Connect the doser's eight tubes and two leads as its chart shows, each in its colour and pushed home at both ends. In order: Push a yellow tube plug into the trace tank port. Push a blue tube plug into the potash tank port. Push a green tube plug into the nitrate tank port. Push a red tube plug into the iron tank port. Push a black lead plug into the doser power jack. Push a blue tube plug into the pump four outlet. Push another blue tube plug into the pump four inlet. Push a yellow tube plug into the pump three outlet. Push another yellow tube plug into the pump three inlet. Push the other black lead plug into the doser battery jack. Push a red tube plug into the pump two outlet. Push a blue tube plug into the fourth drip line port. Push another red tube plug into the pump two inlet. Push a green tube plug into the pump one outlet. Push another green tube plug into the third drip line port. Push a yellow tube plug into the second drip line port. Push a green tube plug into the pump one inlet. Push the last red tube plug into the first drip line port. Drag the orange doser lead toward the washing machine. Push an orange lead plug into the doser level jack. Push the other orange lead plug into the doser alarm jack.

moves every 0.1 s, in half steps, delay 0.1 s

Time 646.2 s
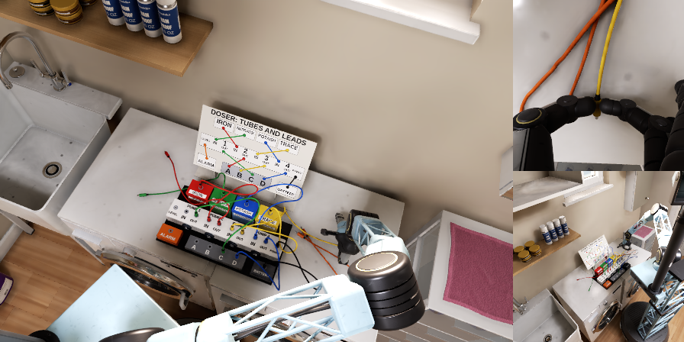C562 R593844361503600509520491597004t500484658i530611667m500511660r470613666e566685288

R501496498t500509495i500497502m500486492r500497502
R500478500499504502500i500497502r500497502
R502460501501512503500i500497502m500485491r500497502
R502458501502530508500
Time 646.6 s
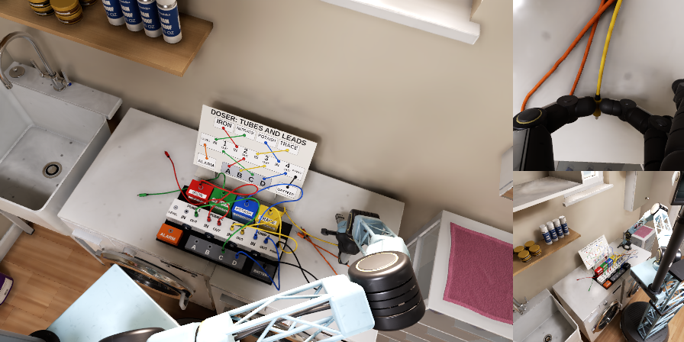C562 R593843361503600508521491597004t500485658i530609669m500511660r470609669e566684288

R499470497504544514500t500510494i500497502m500483490r500497502e505490471
R499474497507554516500e506492464
R497474496510558515500t500511493i500497502m500482489r500497502
R495472497512558516500t500512493i500497501m500481488r500497502
